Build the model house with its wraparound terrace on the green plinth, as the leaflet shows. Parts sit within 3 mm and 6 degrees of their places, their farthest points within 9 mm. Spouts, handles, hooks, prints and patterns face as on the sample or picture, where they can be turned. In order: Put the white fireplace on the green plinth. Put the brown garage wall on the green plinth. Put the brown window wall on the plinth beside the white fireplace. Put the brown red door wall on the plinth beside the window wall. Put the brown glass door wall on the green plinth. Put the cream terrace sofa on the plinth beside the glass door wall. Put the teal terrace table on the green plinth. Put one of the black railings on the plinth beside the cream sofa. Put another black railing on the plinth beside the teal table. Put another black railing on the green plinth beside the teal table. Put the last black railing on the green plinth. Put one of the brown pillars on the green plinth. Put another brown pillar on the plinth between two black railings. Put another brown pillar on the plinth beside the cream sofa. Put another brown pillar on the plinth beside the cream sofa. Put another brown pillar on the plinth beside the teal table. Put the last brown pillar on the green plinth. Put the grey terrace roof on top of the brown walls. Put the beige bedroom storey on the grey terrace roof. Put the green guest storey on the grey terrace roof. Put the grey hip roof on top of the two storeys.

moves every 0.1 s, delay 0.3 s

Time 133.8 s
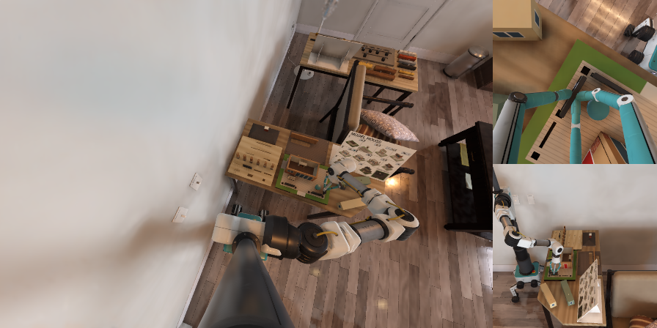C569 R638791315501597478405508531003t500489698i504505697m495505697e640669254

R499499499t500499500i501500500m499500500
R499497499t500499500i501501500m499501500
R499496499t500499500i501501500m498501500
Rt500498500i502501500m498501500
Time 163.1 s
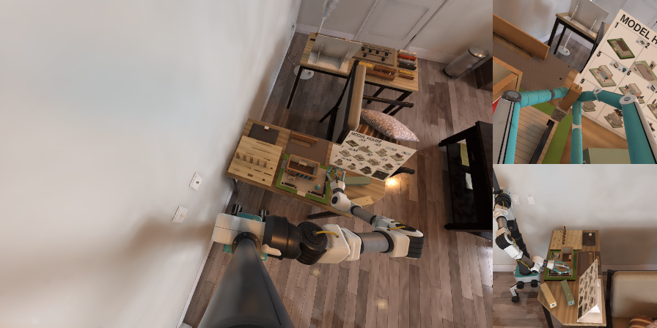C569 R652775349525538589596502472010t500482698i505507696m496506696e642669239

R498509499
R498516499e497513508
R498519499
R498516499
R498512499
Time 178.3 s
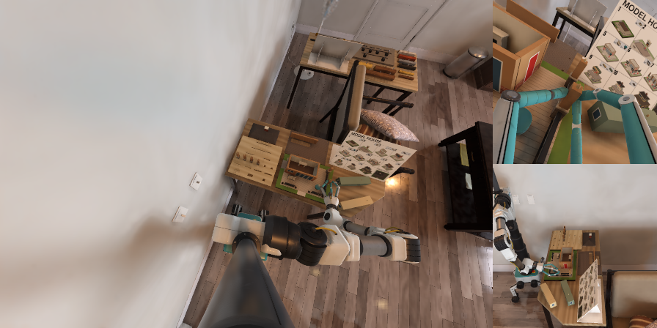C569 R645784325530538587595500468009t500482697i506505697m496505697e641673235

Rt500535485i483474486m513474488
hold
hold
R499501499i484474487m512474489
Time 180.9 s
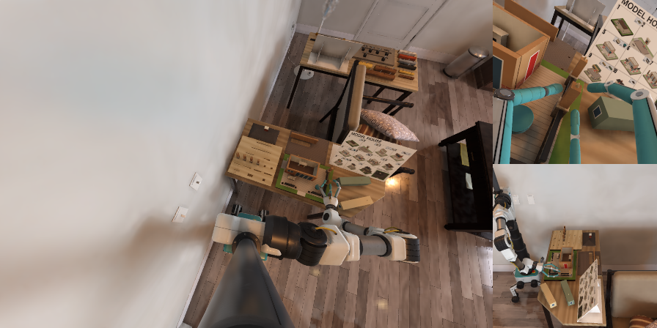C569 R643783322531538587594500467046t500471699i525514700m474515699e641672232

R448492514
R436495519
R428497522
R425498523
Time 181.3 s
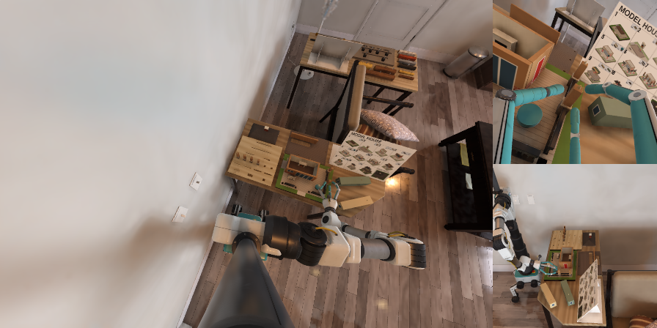C569 R636779321531538587594500467040t500473699i522513699m477513699e641671231

R424498523e489537534
R425499523e486539537
R424499523e482541539
R424499523e478543539
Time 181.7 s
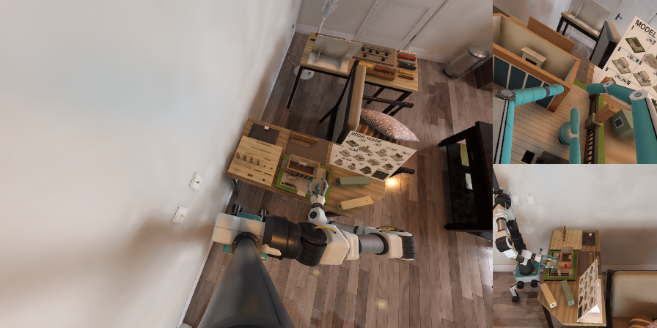C569 R615778328531538587594500467042t500473699i524514700m476514699e639681240

R424499523e474544539
R424500522e470545539
R425500523e465545539
R424499523e461544539
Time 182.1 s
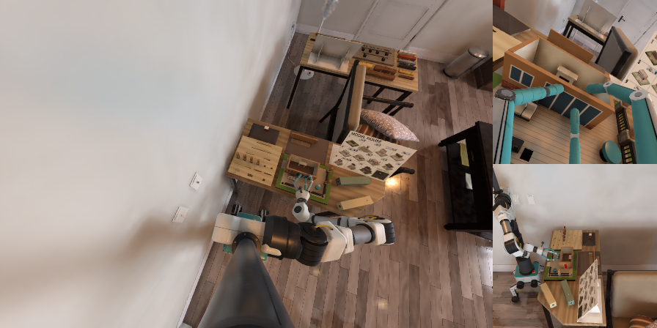C569 R593779335531538587594500467042t500473699i524514700m476514699e633695252

R425499523e457542538
R424499523e453540537
R425500523e450538535
R425500522e447535533
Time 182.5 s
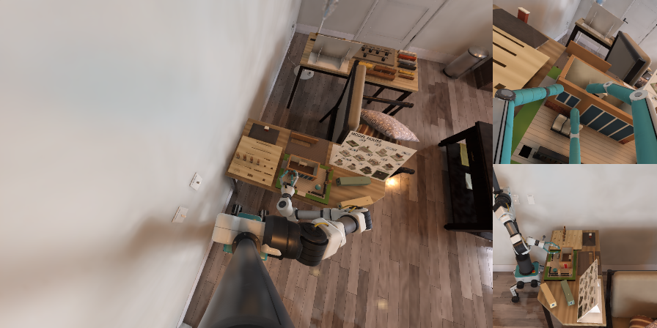C569 R570779342531538587594500467042t500473699i524514700m476514699e621709264

R427500522e446532531
R429502521e445528528
R432504521501500500500e444525526
R435506519
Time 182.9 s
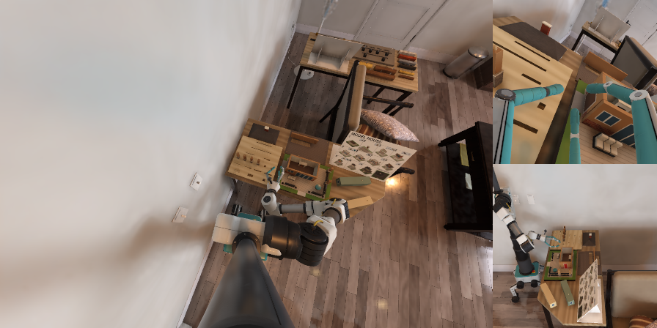C569 R548779349531538587594500467042t500473699i524514700m476514699e605721275

R445509516
R457511512
R474509507
hold
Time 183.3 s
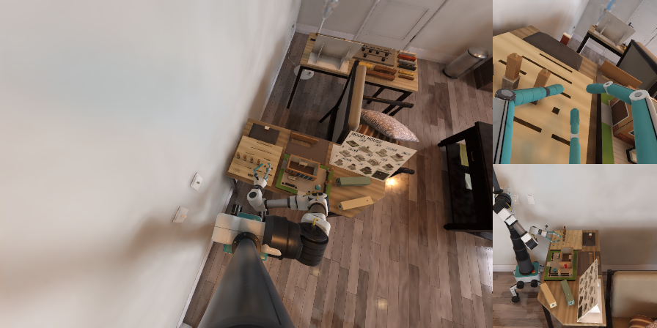C569 R527781355531537587594500467042t500473699i524514700m476514699e587729282

hold
R498500500
hold
hold
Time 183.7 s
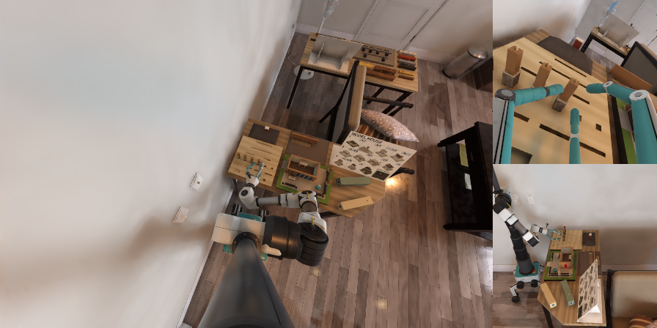C569 R520784358531537587594500466042t500473699i524514700m476514699e582731284

R501502506
R504505513
R506508519
R507509520
R505507515
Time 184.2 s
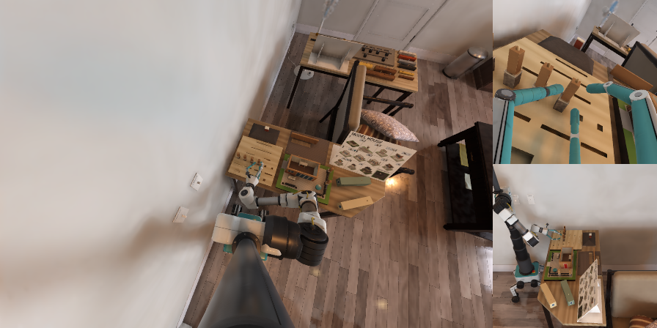C569 R520784359531537588594500467042t500473699i524514700m476514699e582730284

hold
R500501503499499500500
R499499501t500502500i498498500m502499500
Rt500508500i493496500m507496500
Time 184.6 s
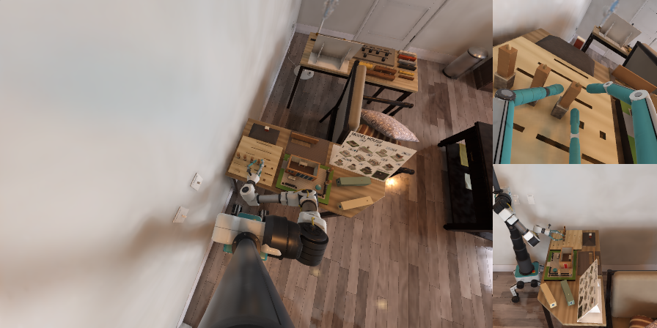C569 R522787364531537588594500467042t500473699i524514700m476514699e582730285

R499499500500500500500t500501500i498499500m501499500
Rt500505499i492496498m507496498
Rt500502500i498499500m502499500
Rt500504501i497498501m503498501
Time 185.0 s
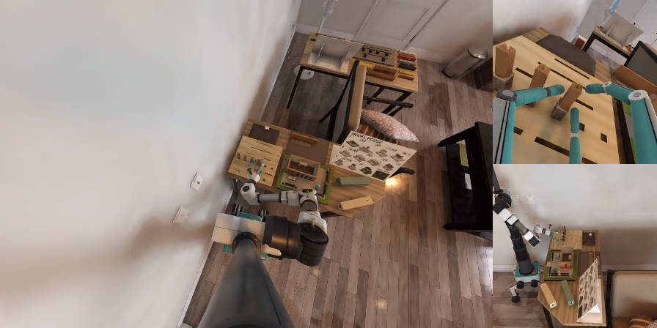C569 R522787365530538587595500467032t500478699i520511700m480511699e582729286

Rt500503501i498499501m502499501
Rt500502499i497498499m503499499
Rt500509497i489493496m511494496
Rt500514495i483490493m517490493
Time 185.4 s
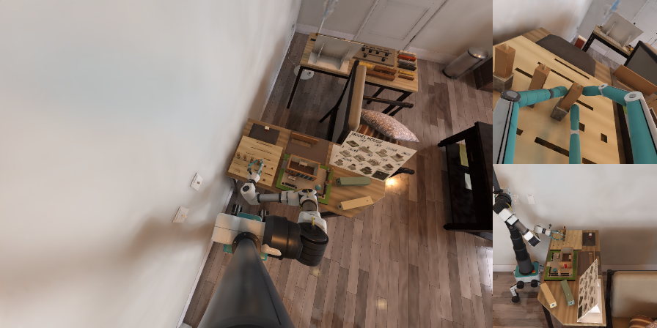C569 R522787365530538587594500467026t500480700i516510700m483509700e582729286

Rt500515495i484489493m516489494
Rt500517494i490489495m509490496
R499498499t500518494i494488496m506490497
R499493499t500516495m505489497
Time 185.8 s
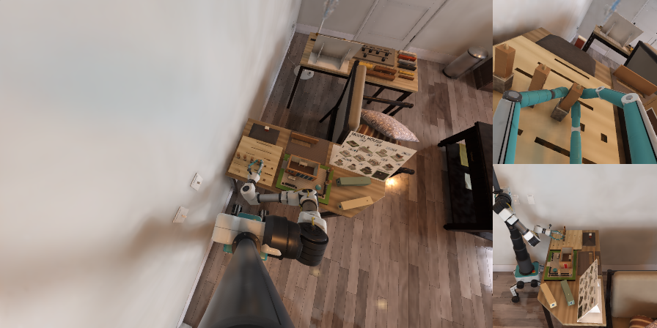C569 R522787365530538587594500467011t500482699i505507696m494507696e582729286

R499486499i495487496m505488496
R499477500
R499472500i496486497m504487497
R499476499
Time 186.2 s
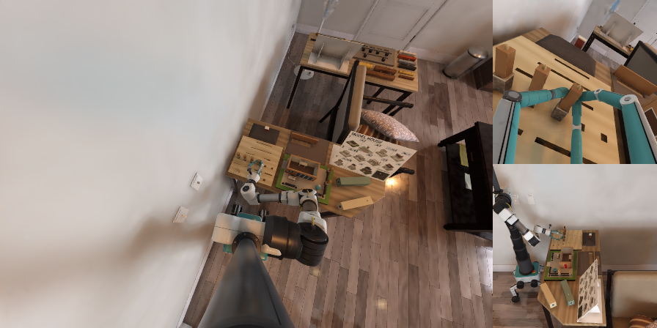C569 R522786365530538587594500467011t500482699i505507696m494507696e582729286

hold
Rt500517494i497486496m503488497
Ri498486496m502488497
R498498500
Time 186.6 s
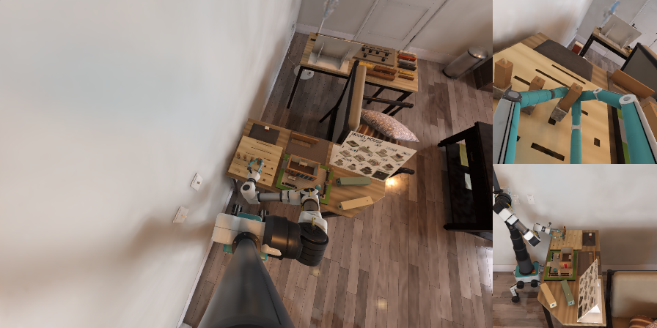C569 R522779365530538587594500467011t500482699i506506697m494506697e584727287

Ri499487497m501488497
hold
Rt500519494m500488498
R503498496t500521493i497485496m502486497
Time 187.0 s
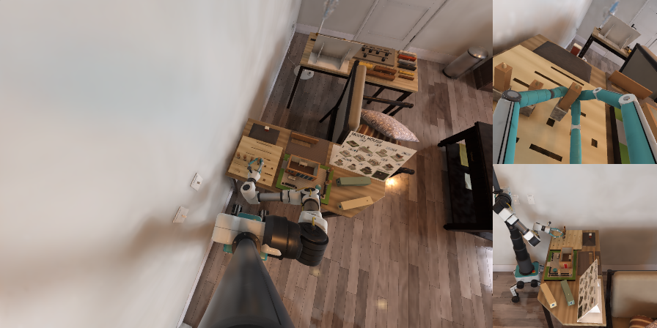C569 R522778365530538587594500467011t500481699i506505697m494505697e584727287

R510497490t500522492i497484496m502485496
R521495480500499500500
R534493469i498485496
R544492460500499500500
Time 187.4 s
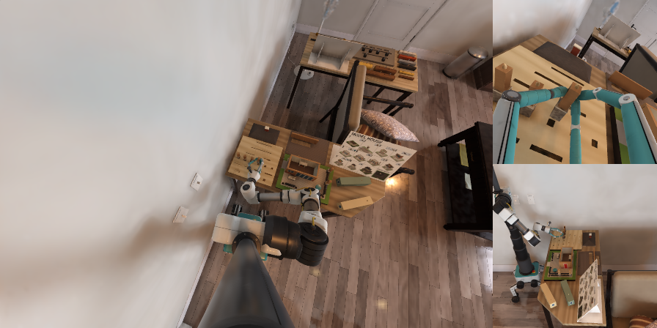C569 R522778364530538587594500467010t500481699i506505697m494505697e585727286

R550490455500499500500t500523492i497484496m502485496
R551490453500499500500m503484496e555477468
R551490453500498500500
R551490455
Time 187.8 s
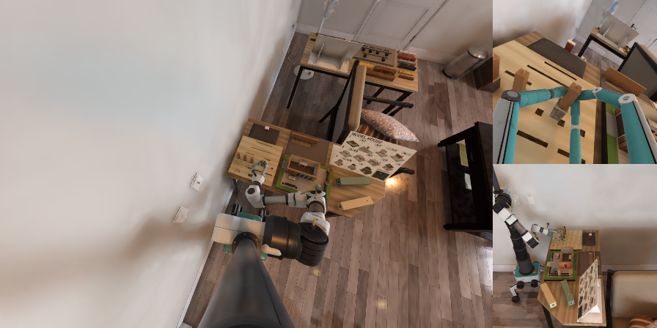C569 R532776356529538588595500468010t500480699i506505697m494505696e598724279

R550491456500499500500
R548493456500499500500
R546496457500499500500i498485496m502485496
R541499463500499500500
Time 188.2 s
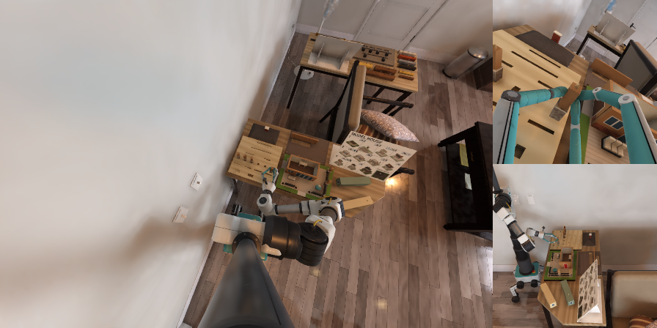C569 R548774342527538588595500470010t500480699i506504697m494504697e614716269

R532504470
R521506480
R511505488
R504503495500500500500
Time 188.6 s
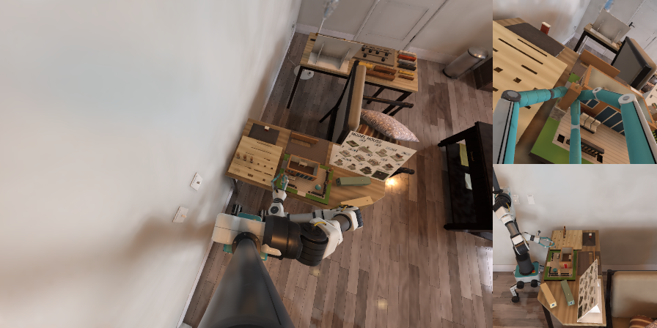C569 R562773330526539588596501472010t500480699i506505697m494505697e624708258

R501500498
hold
hold
hold
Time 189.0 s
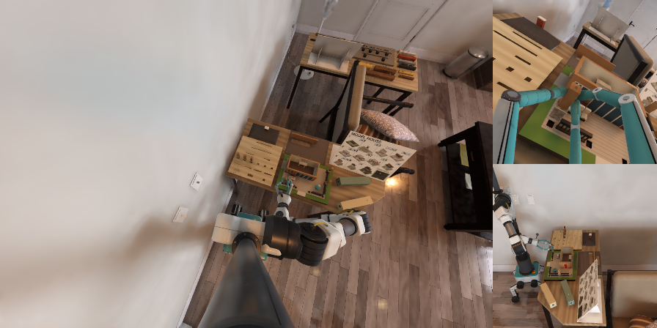C569 R566775326526539588596501472010t500480699i506505697m494505697e626706256

R499501500499499499500
R499505500499498499500
R499514500
R499522499e496505504
R498522499
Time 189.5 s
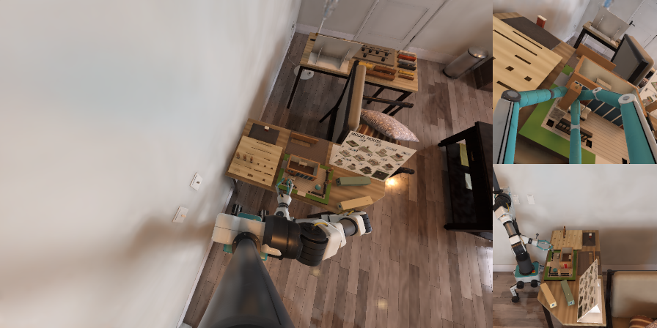C569 R566775326525539588596500472010t500480699i506505697m494505697e626706256

R499516499
R499510499
R499506499
R499504499
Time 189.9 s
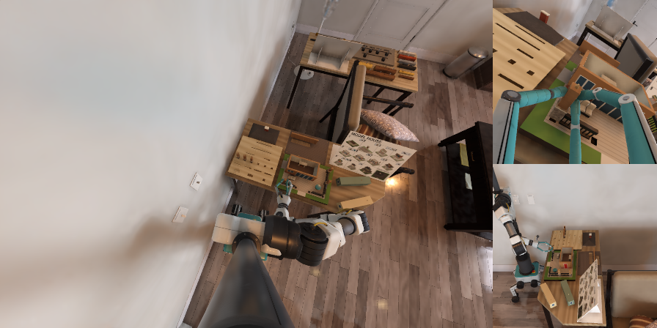C569 R566781326524539589596500473010t500480699i506505697m494505697e624708257

R499503499t500533486i494482495m506483495
R498505499500504500500t500541480i484477488m515477489
R497506500500507500500t500538482i483476487m516476488
R497508500t500535485i483474487
